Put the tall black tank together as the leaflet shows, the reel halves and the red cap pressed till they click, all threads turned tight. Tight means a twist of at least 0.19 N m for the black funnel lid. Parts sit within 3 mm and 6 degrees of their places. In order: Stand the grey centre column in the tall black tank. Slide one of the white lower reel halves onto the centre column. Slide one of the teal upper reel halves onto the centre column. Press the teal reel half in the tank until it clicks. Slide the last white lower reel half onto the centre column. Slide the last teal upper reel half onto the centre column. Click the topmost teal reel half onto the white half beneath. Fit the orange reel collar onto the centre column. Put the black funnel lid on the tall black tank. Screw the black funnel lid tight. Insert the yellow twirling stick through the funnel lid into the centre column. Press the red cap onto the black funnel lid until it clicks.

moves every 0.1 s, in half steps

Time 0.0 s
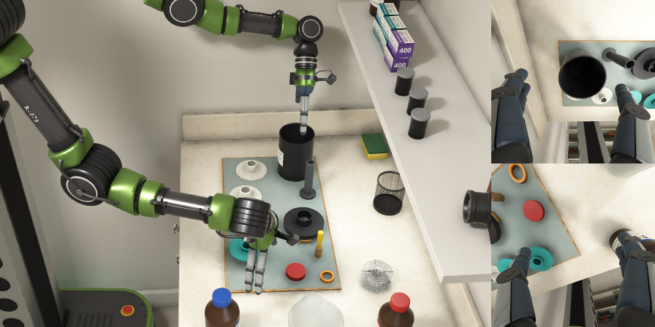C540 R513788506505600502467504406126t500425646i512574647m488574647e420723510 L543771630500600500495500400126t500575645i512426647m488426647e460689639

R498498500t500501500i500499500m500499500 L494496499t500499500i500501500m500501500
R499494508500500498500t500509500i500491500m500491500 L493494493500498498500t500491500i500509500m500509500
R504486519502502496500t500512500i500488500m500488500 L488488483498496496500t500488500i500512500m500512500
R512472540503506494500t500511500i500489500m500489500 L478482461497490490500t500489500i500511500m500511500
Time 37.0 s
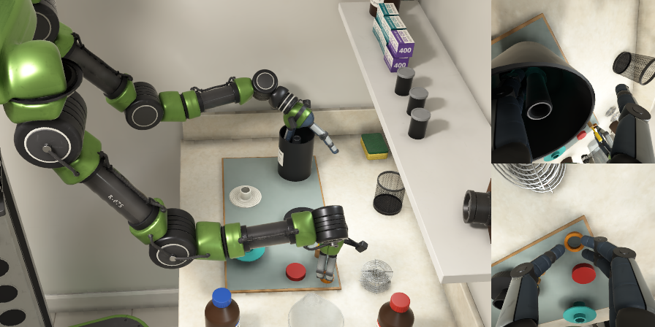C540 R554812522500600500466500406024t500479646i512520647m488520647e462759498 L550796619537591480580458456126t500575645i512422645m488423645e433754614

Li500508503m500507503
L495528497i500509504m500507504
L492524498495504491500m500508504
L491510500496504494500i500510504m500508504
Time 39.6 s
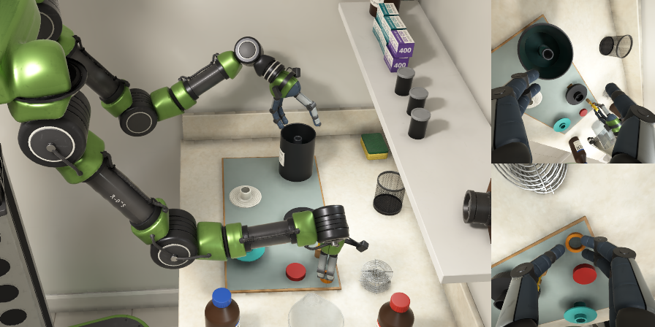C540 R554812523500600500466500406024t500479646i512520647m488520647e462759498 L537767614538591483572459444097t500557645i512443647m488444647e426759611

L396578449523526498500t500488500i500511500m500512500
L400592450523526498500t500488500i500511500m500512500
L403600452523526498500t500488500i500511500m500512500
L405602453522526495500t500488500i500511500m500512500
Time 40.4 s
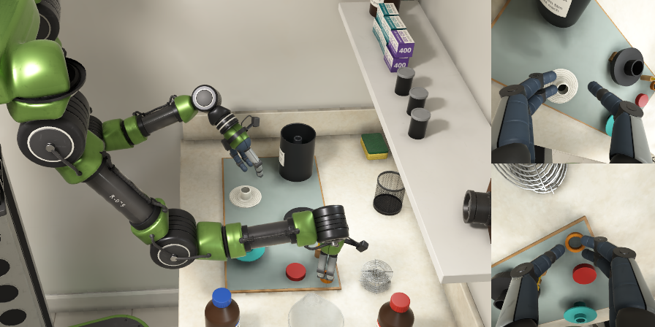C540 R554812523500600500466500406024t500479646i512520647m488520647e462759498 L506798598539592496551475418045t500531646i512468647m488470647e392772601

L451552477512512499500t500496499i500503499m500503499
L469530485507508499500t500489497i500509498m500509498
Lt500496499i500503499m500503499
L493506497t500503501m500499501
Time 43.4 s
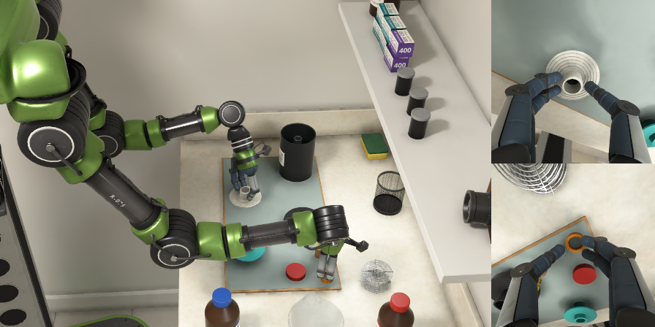C540 R554812523500600500466500406024t500479646i512520647m488520647e462759498 L502813596500600500550500413033t500525645i512475647m488475647e407768601

Lt500495500i500505500m500505500
Lt500495500i500505500m500505500
L497498501t500495500i500505500m500505500
Lt500501500i500501500m500505500
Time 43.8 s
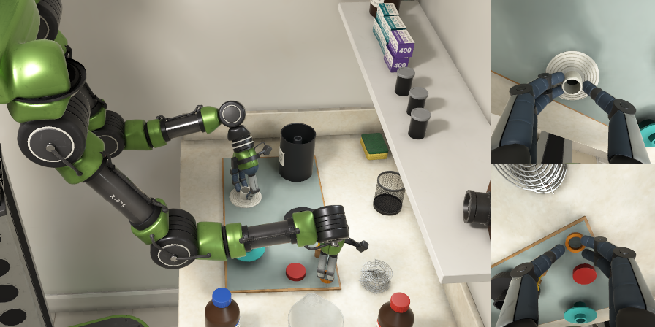C540 R554812523500600500466500406024t500479646i512520647m488520647e462759498 L502813596500600500550500413025t500522646i512479647m488480647e408768601

Lt500497499i500502499m500502499
Lt500492497i500506498m500505498
L497496501t500487495i500509497m500507497
L498484499t500490497i500507498m500506498
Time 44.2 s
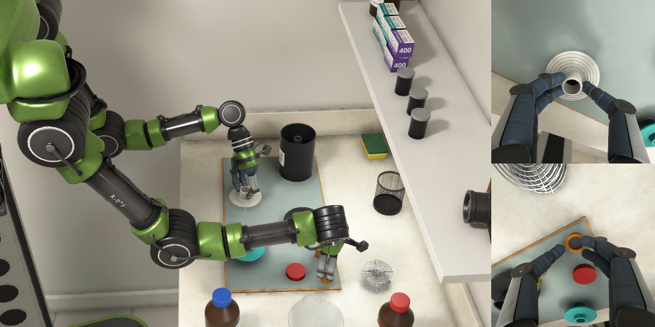C540 R554812523500600500466500406024t500479646i512520647m488520647e462759498 L502813596500600500550500413023t500520645i512480647m488480646e408768601

L499468502
L506438505t500492498i500508498m500507498
L514412513
L524392520
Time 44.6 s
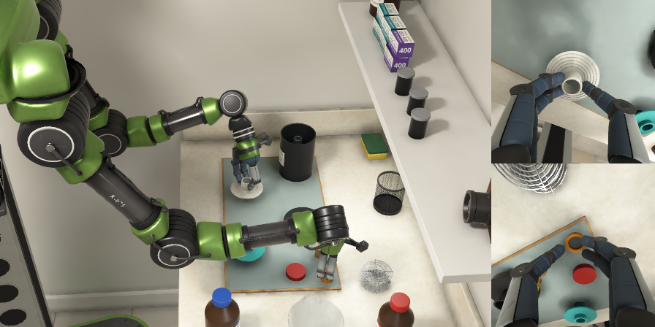C540 R554812523500600500466500406024t500479646i512520647m488520647e462759498 L503805596500600500550500413023t500520645i512480647m488480646e410767602

L534382527t500491497
L538378531
L541378535t500490497i500509497m500508497
L547382540
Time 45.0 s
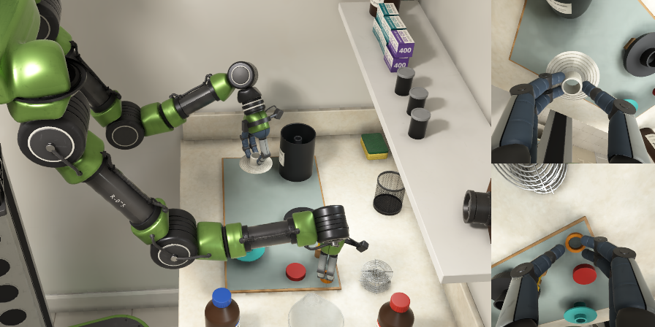C540 R554812523500600500466500406024t500479646i512520647m488520647e462759498 L510784602501600500550500413023t500520645i512480647m488481646e421762604

L556390546
L568412557
L580440564t500489496
L588474570i500509497
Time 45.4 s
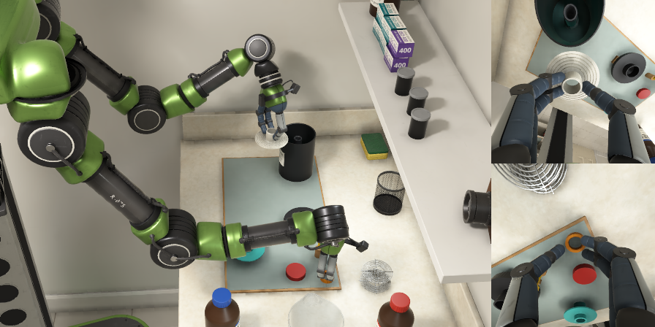C540 R554812523500600500466500406024t500479646i512520647m488520647e462759498 L522771611500600500550500413022t500520645i512480646m488481646e435753609

L591502574i500510497m500508497
L580516564t500488496m500509497
L562518551
L541512535
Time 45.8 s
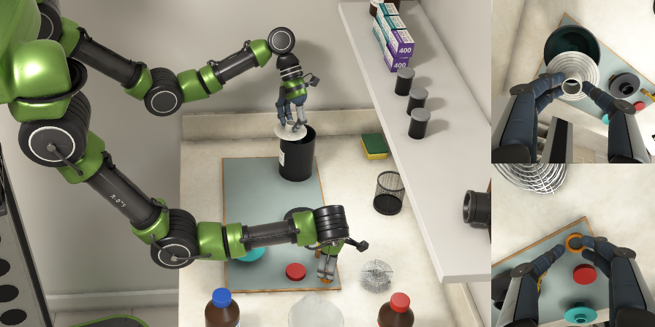C540 R554812523500600500466500406024t500479646i512520647m488520647e462759498 L535773621500600500550500413022t500520645i512480647m488481646e445743615

L523508522
L510504511
hold
hold
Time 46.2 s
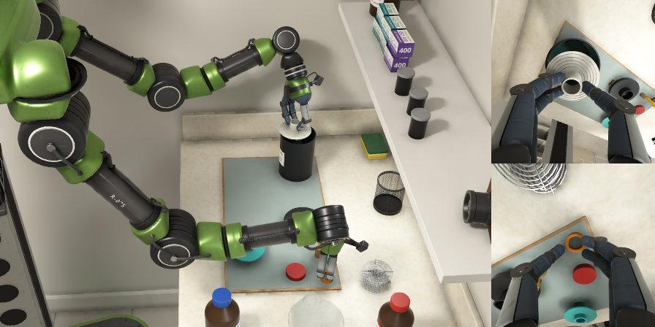C540 R554812523500600500466500406024t500479646i512520647m488520647e462759498 L538774623500600500550500413022t500520645i512480647m488481646e447740616

L498500499
hold
L496502498
hold
hold
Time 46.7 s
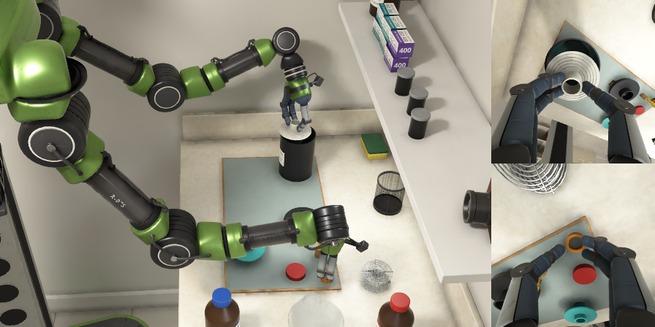C540 R554812523500600500466500406024t500479646i512520647m488520647e462759498 L538774623500600500550500413022t500520645i512480647m488481646e447740616

L497498501
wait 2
L505504504503500499500
L512512508
L512526508504500500500
L510536507
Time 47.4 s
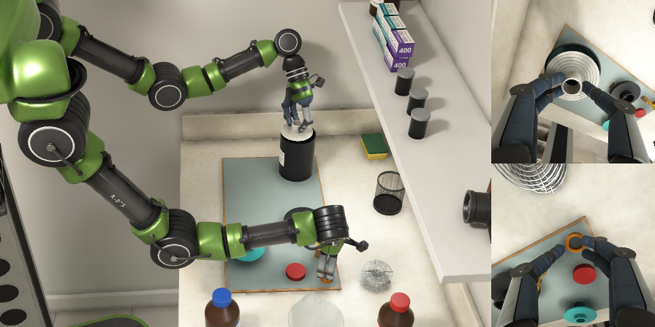C540 R554812523500600500466500406024t500479646i512520647m488520647e462759498 L539776624500600502550501413022t500520645i512480647m488481646e448739617

L505544504503500499500
L499546502
L497544501
L496538498
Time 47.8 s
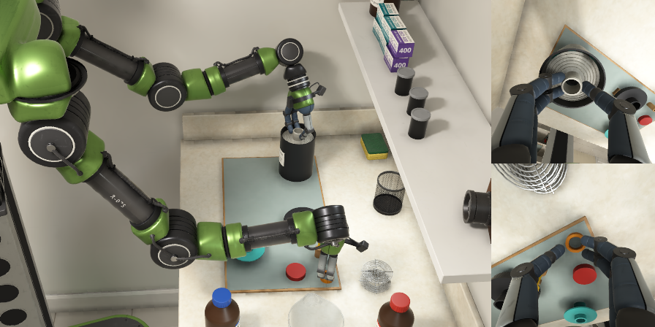C540 R554812523500600500466500406024t500479646i512520647m488520647e462759498 L540784624500600503550502413022t500520645i512480647m488481646e448740616

L498524499
hold
hold
L496500500
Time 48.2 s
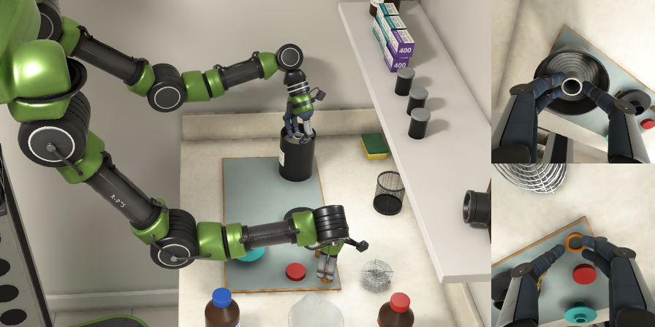C540 R554812523500600500466500406024t500479646i512520647m488520647e462759498 L540787624501600503550502413022t500520645i512480647m488481646e447740616

hold
hold
L498498499t500494499i500506499m500505499
Lt500499500i500501500m500501500
